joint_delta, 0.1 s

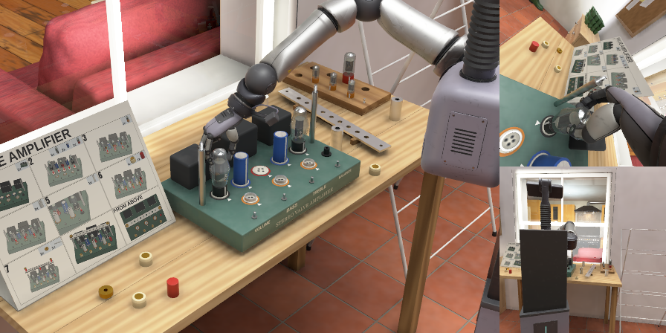R joints 117 11 46 86 105 22 -153, 559 74 162, 1 1 -100, 73 68 1, 30, tips 12 16 104, 19 58 105, 5 60 105, -8 36 47. Torso joints 817. Base. Camera -63 1402 1080, 32 -78 -54, -92 -39 2

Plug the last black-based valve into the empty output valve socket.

R488496497494500500497485t502523494i499490497m500488496r500499501 T499 B500500500
